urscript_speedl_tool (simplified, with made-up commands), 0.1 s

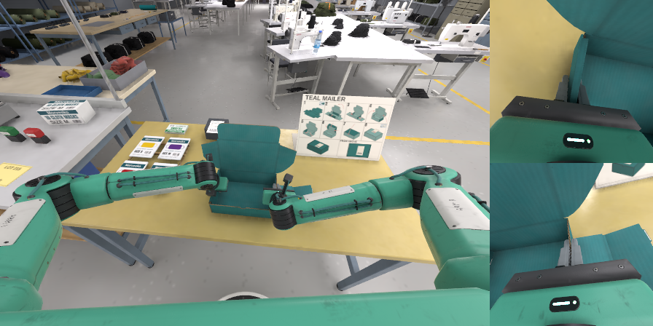R 128 589 429, 8 52 85, 100 1 -10, 2. L -117 626 442, 5 92 38, 100 -1 -10, 13. Base. Camera 645, 0 72 69, 100 0 0

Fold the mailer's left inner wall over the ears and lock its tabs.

right: speedl(in_tool([0.000, 0.000, 0.000, 0.00, 0.00, 0.00]), a=5)
right: rq_move(254)
left: speedl(in_tool([0.020, -0.001, -0.030, 0.00, 0.00, 0.00]), a=5)
left: rq_move(255)
set_base([0.000, 0.000, 0.00])
